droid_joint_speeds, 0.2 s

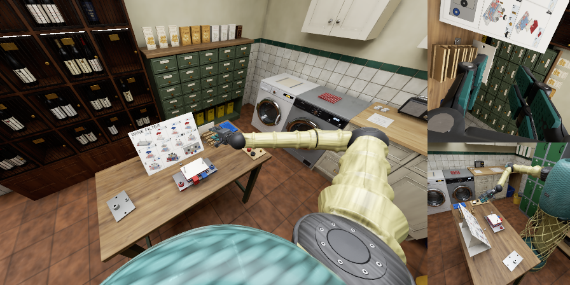R joints 70 71 89 124 5 42 -7, 761 -300 225, 89 19 -41, 40 9 91, 42. Torso joints 825. Base. Camera 126 -32 817, 66 -27 -70, -38 -92 0

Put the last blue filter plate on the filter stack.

[0.63, -0.11, -0.36, -0.63, 1.45, -0.35, -1.04, 0.58, 0.001, 0.000, 0.000, 0.00]
